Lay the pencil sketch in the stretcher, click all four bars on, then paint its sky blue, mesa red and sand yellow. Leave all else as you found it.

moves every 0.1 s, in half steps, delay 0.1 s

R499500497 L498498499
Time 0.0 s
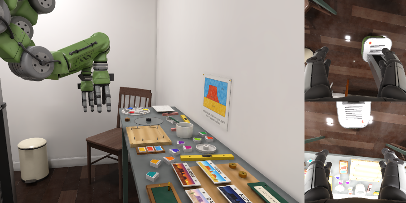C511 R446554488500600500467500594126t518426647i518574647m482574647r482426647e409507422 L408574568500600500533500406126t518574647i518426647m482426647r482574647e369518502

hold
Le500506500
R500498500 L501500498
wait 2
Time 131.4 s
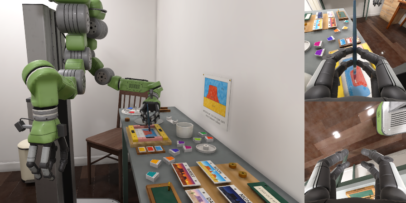C511 R430579393500600500516500599029t518477647i518522646m482523647r482477647e422527469 L495579522487550414401500515003t519508646i518489646m482489646r482509646e429533590

L498496510
L504480506
L514458503
L532436501
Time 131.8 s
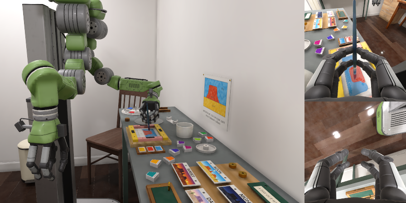C511 R430579393500600500516500599029t518477647i518522646m482523647r482477647e422527469 L495578524487550414401500515003t519508646i518489646m482489646r482509646e428533590

L551426500
L573436499
L588458499
L597478498
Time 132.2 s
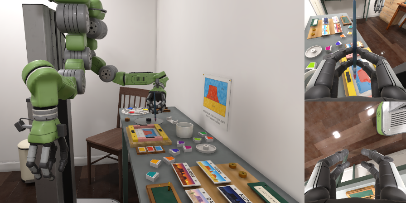C511 R430579393500600500516500599029t518477647i518522646m482523647r482477647e422527469 L505565524487550414401500515003t519508646i518489646m482489646r482509646e437528589

L601492499
L601498499
L594498499
L575498498
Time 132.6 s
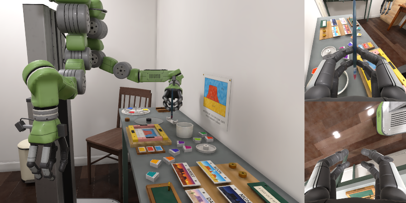C511 R431579393500600500516500599029t518477647i518522646m482523647r482477647e422527469 L526562523486550414401500516003t519508646i518489646m482489646r482509646e459523587

L553500501
L527500502
hold
hold
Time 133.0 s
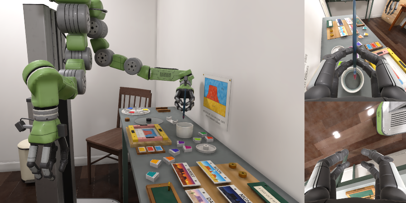C511 R431579393500600500516500599029t518477647i518522646m482523647r482477647e422527469 L539562523486550414401500516003t519508646i518489646m482489646r482509646e471517586

hold
hold
hold
L499518502
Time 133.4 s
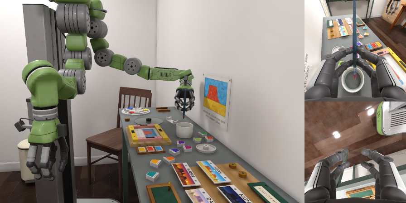C511 R430579393500600500516500599029t518477647i518522646m482523647r482477647e422527469 L538562523487550414401500515003t519508646i518489646m482489646r482509646e471517585

L497536501
L497556503
L497564503
L497560503
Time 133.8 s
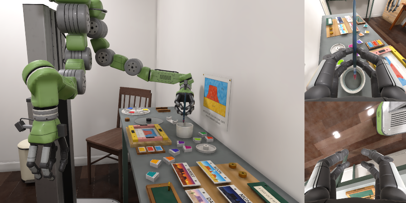C511 R430579393500600500516500599029t518477647i518522646m482523647r482477647e422527469 L539569523487550414401500515003t519508646i518489646m482489646r482509646e472519585

L497542503
L483522504
L477508504i500537475m500535478r500465477
L506502500
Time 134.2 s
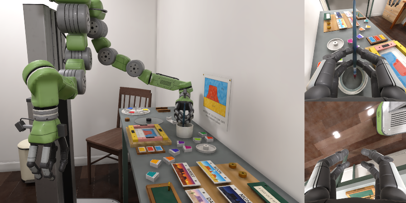C511 R431579393500600500516500599029t518477647i518522646m482523647r482477647e422527469 L538578523487550414401500515003t519508646i518489646m482489646r482509646e473521585

L536500496
L511498500
L470500506
L486498503
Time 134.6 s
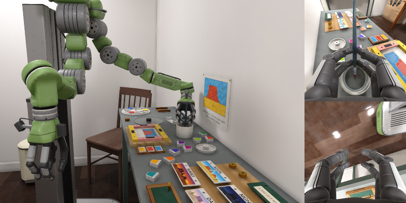C511 R430579393500600500516500599029t518477647i518522646m482523647r482477647e422527469 L540579523487550414401500515003t519508646i518489646m482489646r482509646e477519585

L524494498
L508496501
L470500506
L486502503
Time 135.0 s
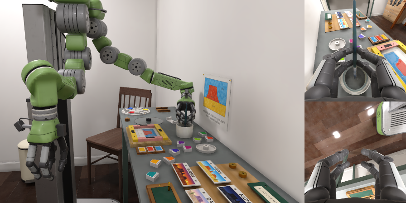C511 R430579394500600500516500599029t518477647i518522646m482523647r482477647e422527469 L540579523487550414401500515003t519508646i518489646m482489646r482509646e477519585

L524496498
L508496501
L472500507
L486502503
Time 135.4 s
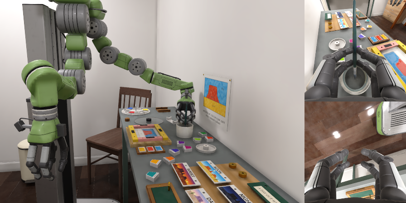C511 R430579393500600500516500599029t518477647i518522646m482523647r482477647e422527469 L540579523487550414401500515003t519508646i518489646m482489646r482509646e477519585

L524496498
L506494500
L468498505
L473496505
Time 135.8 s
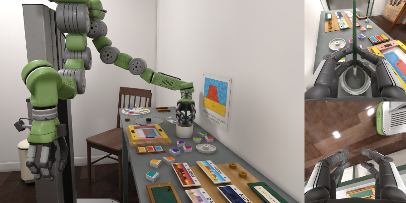C511 R430579393500600500516500599029t518477647i518522646m482523647r482477647e422527469 L540579523487550414401500515003t519508646i518489646m482489646r482509646e477518585

L504482501
L515462499
L505446498
L485430488
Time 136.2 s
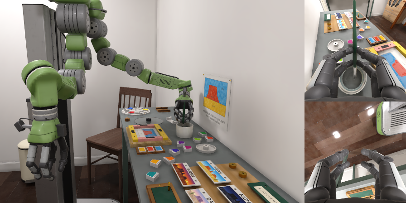C511 R430579394500600500516500599029t518477647i518522646m482523647r482477647e422527469 L538575523487550414401500515003t519508646i518489646m482489646r482509646e474519585

L467426473
L443448451
L424478433
L415498424
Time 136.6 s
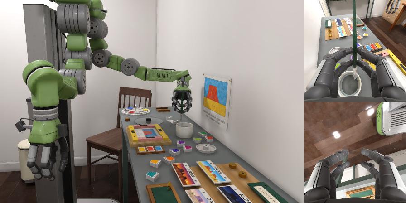C511 R431579393500600500516500599029t518477647i518522646m482523647r482477647e422527469 L533562517488551415401501515003t519508646i518489646m482489646r482509646e465519584

L417500424
L419500425
L419498425
L417500426
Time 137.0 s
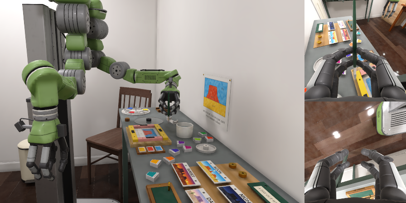C511 R430579393500600500516500599029t518477647i518522646m482523647r482477647e422527469 L516562501487550415401500515003t519508646i518489646m482489646r482509646e451524580

L417500426
L420506428
L425518432
L439538445
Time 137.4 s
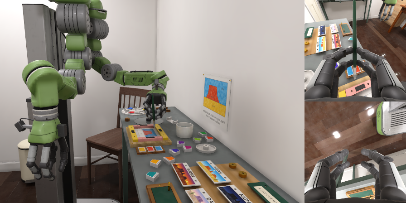C511 R430579393500600500516500599029t518477647i518522646m482523647r482477647e422527469 L499563485487550415401500515003t519508646i518489646m482489646r482509646e441526578

L453554461
L467558473
L477548483
L486526491
